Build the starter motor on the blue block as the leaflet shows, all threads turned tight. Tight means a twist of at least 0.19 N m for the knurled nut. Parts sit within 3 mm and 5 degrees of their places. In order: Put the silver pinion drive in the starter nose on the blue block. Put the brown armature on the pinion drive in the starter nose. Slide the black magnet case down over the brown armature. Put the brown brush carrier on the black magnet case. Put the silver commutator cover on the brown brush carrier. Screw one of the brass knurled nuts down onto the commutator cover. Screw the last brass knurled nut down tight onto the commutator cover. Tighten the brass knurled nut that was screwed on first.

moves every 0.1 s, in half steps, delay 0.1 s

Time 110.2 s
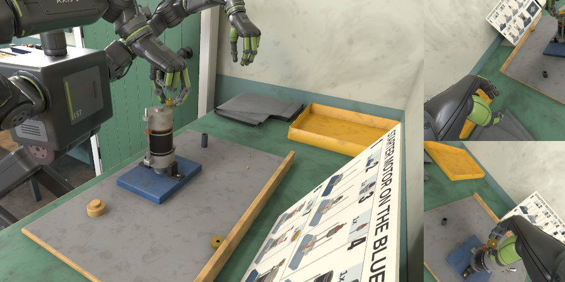C529 R478559406500600500595500470017t515532624i523564625m506564625r490541557l479541552e403518356 L524548484500600500444500583032t515477625i524430625m506429625r490460566l478461559e460523554

R500498500500600500500
R500498498500600500500i499494498m500494498r500502499e542460588
R499496498500592500500
R499496498500558498500
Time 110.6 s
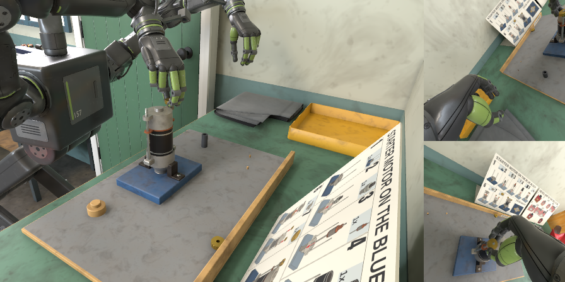C529 R478559406500600499548499413017t515532624i523563625m506564625r490542556l478542551e411507374 L524548484501600500444500583032t515477625i524430625m506429625r490460566l478461559e460523554

hold
hold
hold
R497498497501492502500t501511497i499496499m500496498
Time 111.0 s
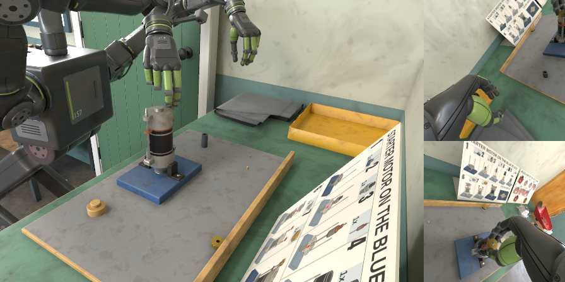C529 R478559406501600499524499403017t514532624i523563625m506564625r490543556l478542551e415506380 L524548484501600500444500583032t515477625i524430625m506429625r490460566l478461559e460523554

R497498497501478502500t500504499i500499499m500499499
R497498497501446502500t500499500i500501500m500501500
R496498499502416500500t499497500i500503500m500503500e463522431
R497498497502402500500t499497500i500503500m500503500
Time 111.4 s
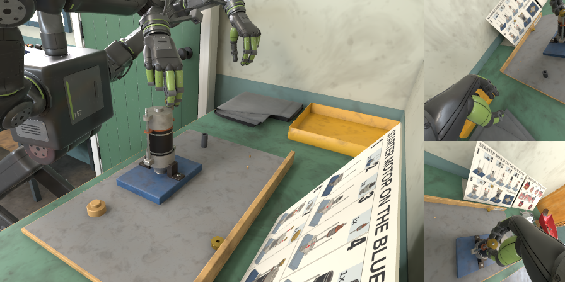C529 R478559406499600499543500410019t515531624i524564625m506565625r490543556l478542551e413507375 L524548484500600500444500583032t515477625i524430625m506429625r490460566l478461559e460523554

R494498499502400500500
R496498499502402499500t500498500r500499501l500500501e466556420
R496498499500402498500r500498504l500498504
R496498499500400498500t501498500i500501500r500499503l500499503
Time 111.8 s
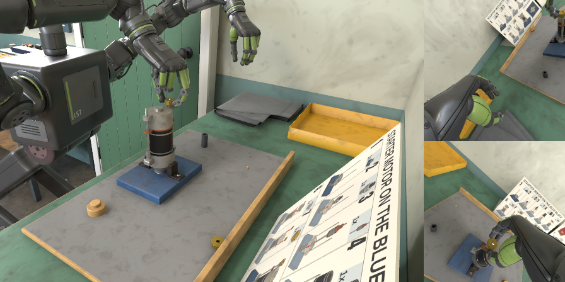C529 R478559406499600500592502462025t514528624i524567625m506568625r490543556l478542551e404517357 L524548484501600500444500583032t515477625i524430625m506429625r490460566l478461559e460523554

R497498497500400500500r500498506l501498505
R497498495500402500500r500499504l500500503e499558463
R499500498500402500500r500500504l500500503
R498498500502402499500r500500502l500500502
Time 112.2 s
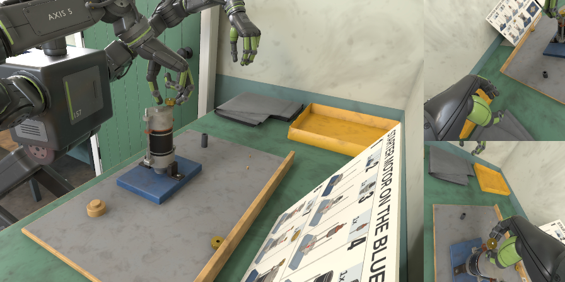C529 R477559406498600500594502535027t515526624i524568625m506568625r490541562l478540556e402531346 L524548484501600500444500583032t515477625i524430625m506429625r490460566l478461559e460523554

R499498498502402499500r500500502
R500500498500402500500r500500502e556524516
R500500500498400500500r500500502l501500501
R498498500500400498500
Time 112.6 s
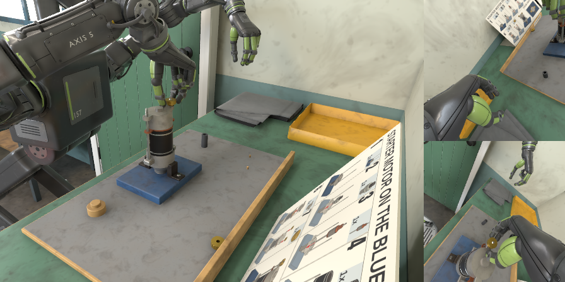C529 R478559405498600500546500589027t515526624i524568625m506568625r490541565l478540558e412539346 L524548484501600500444500583032t515477625i524430625m506429625r490460566l478461559e460523554

R498498500500408498500e570508544
R500500500500442500500m501500500l500499501
R498498501500480500500
hold
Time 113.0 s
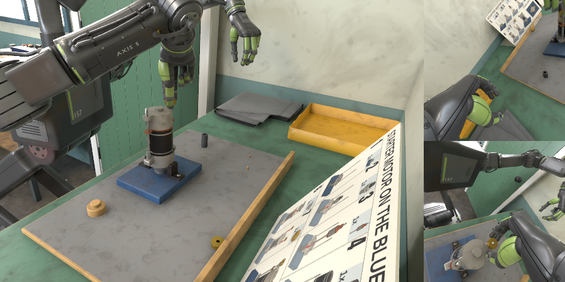C529 R478558405499600501485499599027t515526624i524568625m506568625r490541566l479539559e425541353 L524548484500600500444500583032t515477625i524430625m506429625r490460566l478461559e460523554

hold
R498500500499502498500t500504500i500497500m500495500
R498500500499504498500
R498498500499510498500m499500500
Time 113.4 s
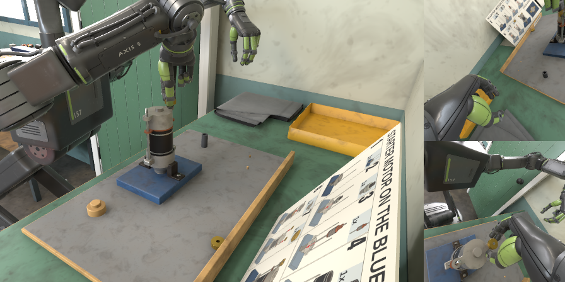C529 R478558405500600500484500599026t515527624i524567625m507567625r490541566l478539560e425541354 L524548484501600500444500583032t515477625i524430625m506429625r490460566l478461559e460523554

R498498500500518500500t500503501i500497501
R497498497500550500500i500499501
R496498499500582500500t500504500i500502500e435488462
R496496499500596498500t500504498i499498499m500497499r500500499l500500499
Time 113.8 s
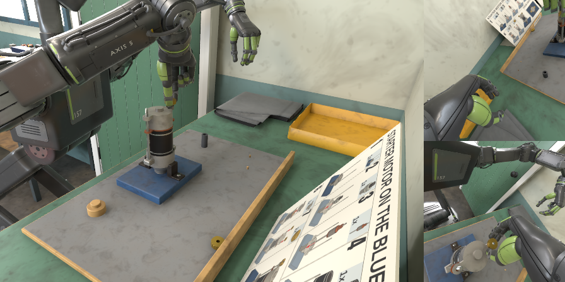C529 R478559405500600499504501600021t515530625i524565626m506567625r490541566l478539560e421541350 L524548484500600500444500583032t515477625i524430625m506429625r490460566l478461559e460523554

R496496501500598498500t501509496i499494498m500494498r500500497l501500497
R497498503502598499500t501512495i499490497m500492497e440472485
R500496502502600499500t502513496m500492497r500500497l501501497
R498496501502598499500t501508498i499494499m500496499r500500497l501501497
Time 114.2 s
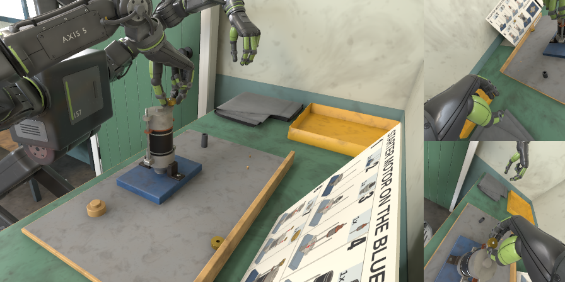C529 R477559406500600499570501572017t515533623i524565625m506566625r490541564l479539557e406536345 L524548484501600500444500583032t515477625i524430625m506429625r490460566l478461559e460523554

R498496501500598498500r500500497e480446524
R500496502500598500500r500500497l500500498
R500496502502600500500r500500497l500500498
R500498502502600500500e516430563
